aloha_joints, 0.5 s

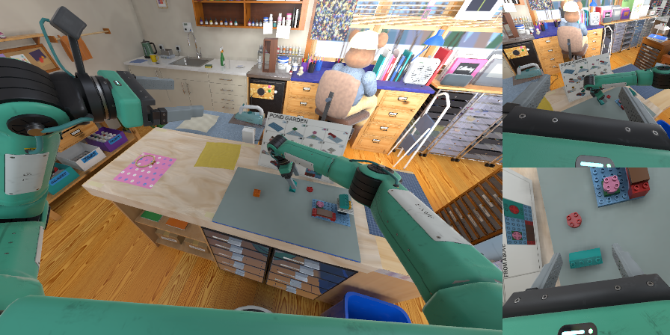R joints 72 11 -88 54 -119 105 150, 694 -174 74, -15 -49 -86, -96 28 1, 79. L joints 57 51 -16 140 -109 72 21, 485 172 551, 72 -65 -26, -69 -70 -17, 110. Torso joints 822. Base. Camera 139 7 696, 71 4 -70, 6 -100 0
[0.994, 0.893, -0.274, 2.446, -1.908, 1.257, 0.373, 1.00, 1.252, 0.197, -1.543, 0.937, -2.070, 1.830, 2.612, 0.72, 0.822, 0.000, 0.000, 0.000]

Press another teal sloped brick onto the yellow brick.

[0.993, 0.893, -0.273, 2.446, -1.906, 1.255, 0.371, 1.00, 1.234, 0.154, -1.554, 0.867, -2.087, 1.788, 2.598, 0.72, 0.822, 0.000, 0.000, 0.001]
